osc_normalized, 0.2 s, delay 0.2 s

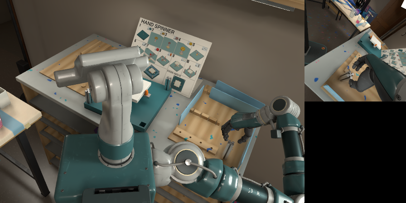R 268 -452 984, 0 0 -100, 43 90 0, 35, tips 15 22 124, 23 72 125, 6 72 125, -10 40 66, -22 39 60. Base. Camera -275 -7 1708, 72 -14 -68, -11 -99 9

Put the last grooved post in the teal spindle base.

[0.002, 0.007, -0.045, 0.008, 0.012, -0.088, 0.27, 0.000, 0.000, 0.000, 0.000, 0.000, 0.000, 0.000, 0.000, 0.000, 0.000, 0.000, 0.000, 0.000, 0.000, 0.000, 0.000, 0.000, 0.000]
